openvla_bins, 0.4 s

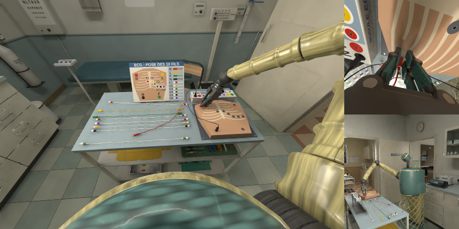R 241 -82 851, -38 64 67, 6 74 -67, 14. Base. Head -8 47. Camera 1454, 0 -68 -73

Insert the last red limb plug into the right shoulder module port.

128 128 127 128 128 128 65 128 128 128 128 128
